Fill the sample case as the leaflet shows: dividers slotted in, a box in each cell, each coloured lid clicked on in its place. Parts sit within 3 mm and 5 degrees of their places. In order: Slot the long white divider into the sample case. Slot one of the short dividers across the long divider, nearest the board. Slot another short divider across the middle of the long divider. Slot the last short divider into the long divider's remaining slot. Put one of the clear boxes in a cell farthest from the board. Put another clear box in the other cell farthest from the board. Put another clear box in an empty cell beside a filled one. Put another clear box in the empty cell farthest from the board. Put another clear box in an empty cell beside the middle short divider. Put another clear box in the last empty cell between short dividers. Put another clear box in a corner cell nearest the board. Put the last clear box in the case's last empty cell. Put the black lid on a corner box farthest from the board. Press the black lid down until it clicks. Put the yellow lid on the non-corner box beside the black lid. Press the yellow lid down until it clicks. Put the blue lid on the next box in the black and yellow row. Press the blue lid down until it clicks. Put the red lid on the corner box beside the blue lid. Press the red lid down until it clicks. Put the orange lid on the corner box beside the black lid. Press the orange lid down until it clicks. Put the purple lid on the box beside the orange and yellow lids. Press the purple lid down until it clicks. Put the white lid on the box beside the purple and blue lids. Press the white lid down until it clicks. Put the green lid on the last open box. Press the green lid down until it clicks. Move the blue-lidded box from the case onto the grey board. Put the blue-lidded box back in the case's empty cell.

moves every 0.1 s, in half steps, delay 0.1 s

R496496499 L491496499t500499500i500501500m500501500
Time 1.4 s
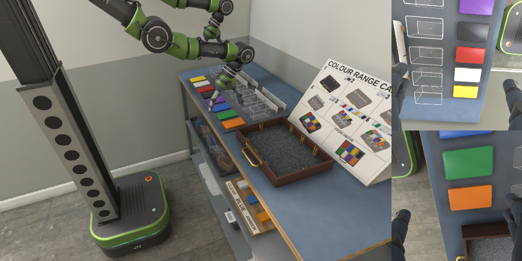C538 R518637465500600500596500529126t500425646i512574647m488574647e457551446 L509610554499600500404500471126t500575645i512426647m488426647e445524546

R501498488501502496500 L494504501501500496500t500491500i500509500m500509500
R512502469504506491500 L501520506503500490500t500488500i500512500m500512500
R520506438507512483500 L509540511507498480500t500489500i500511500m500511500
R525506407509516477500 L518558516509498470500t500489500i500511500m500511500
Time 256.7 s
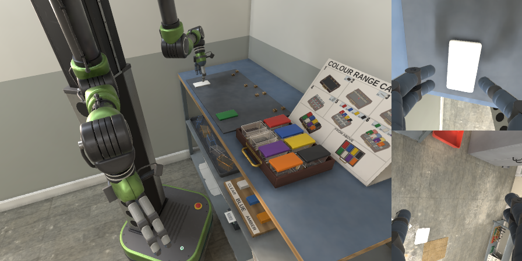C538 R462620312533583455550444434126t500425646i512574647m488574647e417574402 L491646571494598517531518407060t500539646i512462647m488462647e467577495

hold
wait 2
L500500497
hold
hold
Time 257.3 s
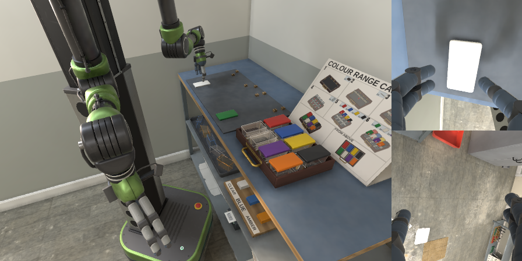C538 R462620312533583455550444434126t500425646i512574647m488574647e417574402 L491646571494598517531518407060t500539646i512462647m488462647e467577495

hold
L500512500498500499500
L500528500494500498500
L500542500488500496500
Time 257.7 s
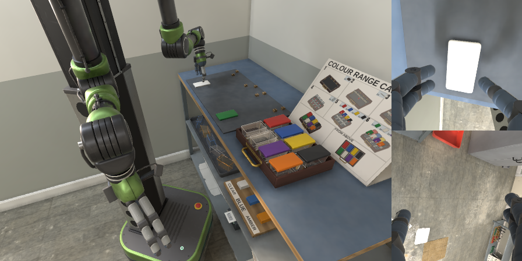C538 R462620312533583455550444434126t500425646i512574647m488574647e417574402 L491647571495598517531517407060t500539646i512462647m488462647e467577495

L497548500482500494500
L497544500480500493500
L499532502480500493500
L499520502485500494500
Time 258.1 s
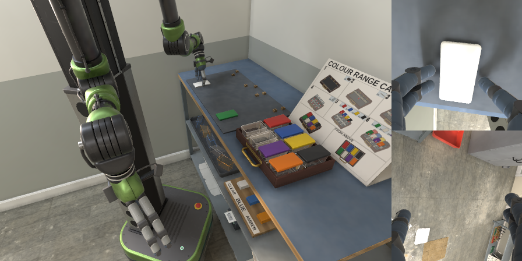C538 R462620312533583455550444434126t500425646i512574647m488574647e417574402 L491655571498600507531507405060t500539646i512462647m488462647e468576502

L498512499488500496500
hold
hold
hold
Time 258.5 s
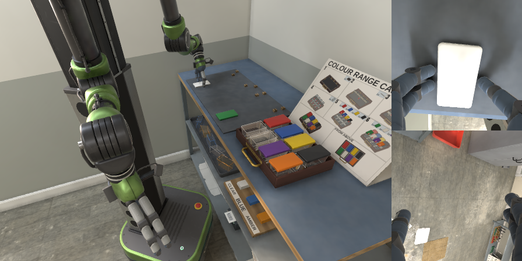C538 R462620312533583455550444434126t500425646i512574647m488574647e417574402 L491657571500600500532500405060t500539645i512462647m488462646e469574507

hold
Lt500495500i500505500m500505500
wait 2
Lt500495500i500505500m500505500
Lt500500499i500501500m500500501
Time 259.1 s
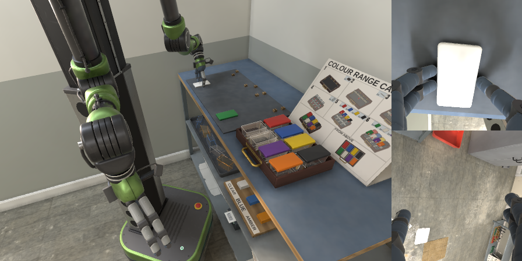C538 R462620312533583455550444434126t500425646i512574647m488574647e417574402 L491657571500600500532500405053t500536646i512465647m488466647e469574508

Lt500495499i500503499m500503499
Lt500491498i500507499m500507499
Lt500487497i500509498m500509498
L498498499t500488498i500509499
L500494497504500501500t500488498i500510499m500510499
L500482497515500503500
L501466496524500508500
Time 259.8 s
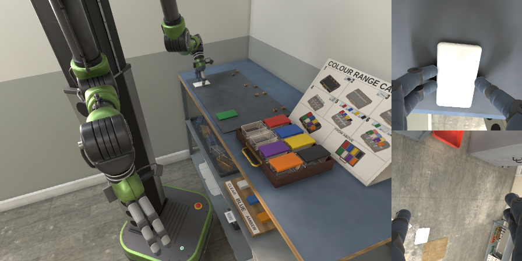C538 R462620312533583455550444434126t500425646i512574647m488574647e417574402 L491657571500600501532501405051t500533645i512466646m488466646e469574507

L503452490530500509500i500510498m500510498
L505444479530500509500t500490498i500509498m500510498
L514446456524500508500t500489498
L525458424i500508499m500508499
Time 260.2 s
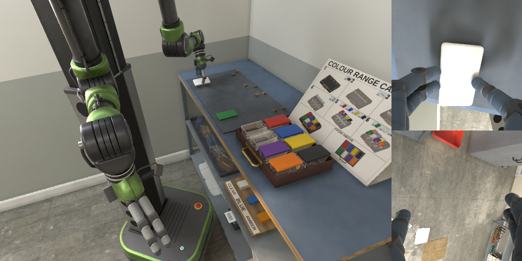C538 R462620312533583455550444434126t500425646i512574647m488574647e417574402 L491650570495599515531516406042t500529644i512471646m488470646e467577496

L538472396
L545482380498500499500
L547486374494500498500
L546486371491500496500
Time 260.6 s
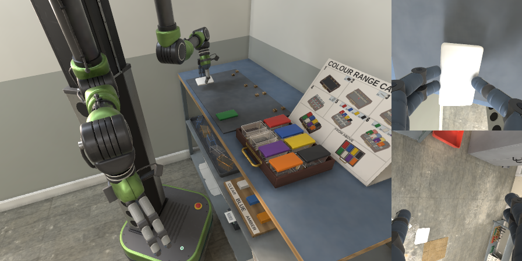C538 R462620312533583455550444434126t500425646i512574647m488574647e417574402 L497645555493597521531523408042t500529645i512471646m488470646e463578480

L546486371486500495500
L546488371482500494500
L546488371477500491500
L547488374473500490500
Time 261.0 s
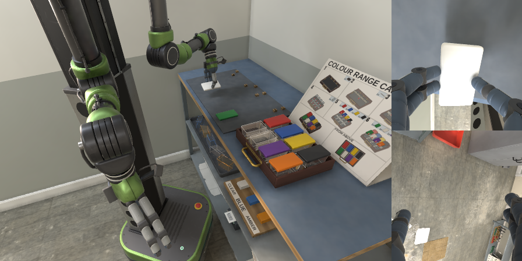C538 R462620311533583455550444434126t500425646i512574647m488574647e417574402 L505642534495599515531516406042t500529645i512471646m488470646e456577470

L547488374471500489500
L547488374471500489500
L548488372474500491500
L549488370
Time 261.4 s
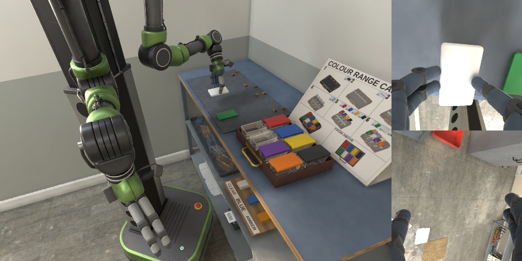C538 R462620311533583455550444434126t500425646i512574647m488574647e417574402 L514640512500600501532501405042t500529645i512471646m488470646e449575466

L548488369488500496500
L548488369
L548488369492500497500
L549488370
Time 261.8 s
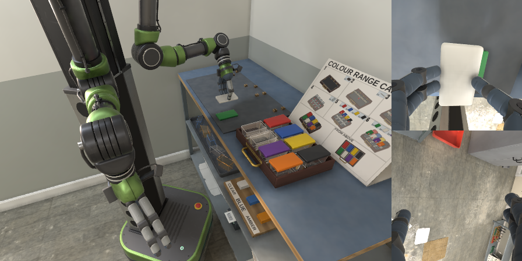C538 R462620311533583455550444434126t500425646i512574647m488574647e417574402 L522638490502600494532494405042t500529645i512471646m488470646e441574469

L550488369494500495500
L550490369
L550492369492500497500
L550498369
